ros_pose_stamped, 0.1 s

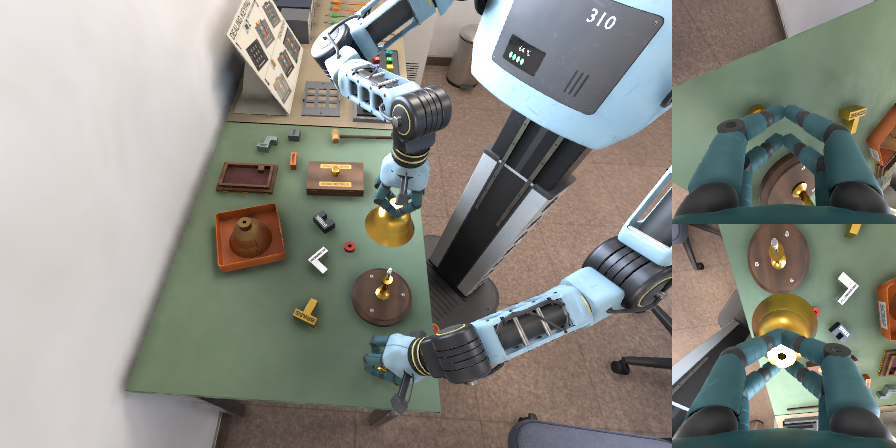R 344 -49 212, 0 0 -100, 69 -73 0, 0, tips 19 -4 129, 19 2 126, -19 8 128, -19 -10 129. L 529 142 44, 29 -37 -88, 41 -79 46, 0, tips 19 7 130, 19 -6 130, -19 -7 130, -19 6 130. Base. Camera 690 212 749, -34 -45 -83, -81 59 1
right_pose: {position: {x: 0.3442, y: -0.0490, z: 0.2115}, orientation: {x: 0.929, y: 0.369, z: 0.001, w: 0.002}}
right_gripper: {position: 0.0000}
right_thumb: {thumb_x: 0.0194, thumb_y: -0.0044, thumb_z: 0.1293}
right_index: {index_x: 0.0186, index_y: 0.0018, index_z: 0.1263}
right_middle: {middle_x: -0.0186, middle_y: 0.0080, middle_z: 0.1282}
right_ring: {ring_x: -0.0186, ring_y: -0.0103, ring_z: 0.1290}
left_pose: {position: {x: 0.5290, y: 0.1420, z: 0.0445}, orientation: {x: 0.940, y: 0.240, z: 0.096, w: 0.221}}
left_gripper: {position: 0.0000}
left_thumb: {thumb_x: 0.0189, thumb_y: 0.0073, thumb_z: 0.1303}
left_index: {index_x: 0.0186, index_y: -0.0060, index_z: 0.1301}
left_middle: {middle_x: -0.0186, middle_y: -0.0072, middle_z: 0.1304}
left_ring: {ring_x: -0.0186, ring_y: 0.0060, ring_z: 0.1301}
base: {forward: 0.0000, left: 0.0000, turn_left: 0.000}

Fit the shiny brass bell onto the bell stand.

right_pose: {position: {x: 0.3846, y: -0.0025, z: 0.2370}, orientation: {x: 0.921, y: 0.389, z: 0.000, w: 0.002}}
right_thumb: {thumb_x: 0.0164, thumb_y: 0.0026, thumb_z: 0.1253}
right_index: {index_x: 0.0186, index_y: -0.0142, index_z: 0.1164}
right_middle: {middle_x: -0.0186, middle_y: -0.0032, middle_z: 0.1225}
right_ring: {ring_x: -0.0186, ring_y: 0.0060, ring_z: 0.1201}
left_pose: {position: {x: 0.5283, y: 0.1419, z: 0.0449}, orientation: {x: 0.940, y: 0.240, z: 0.096, w: 0.222}}
left_gripper: {position: 0.0003}
left_thumb: {thumb_x: 0.0189, thumb_y: 0.0059, thumb_z: 0.1297}
left_index: {index_x: 0.0186, index_y: -0.0030, index_z: 0.1287}
left_middle: {middle_x: -0.0186, middle_y: -0.0041, middle_z: 0.1293}
left_ring: {ring_x: -0.0186, ring_y: 0.0024, ring_z: 0.1284}
base: {forward: 0.0001, left: 0.0000, turn_left: 0.000}
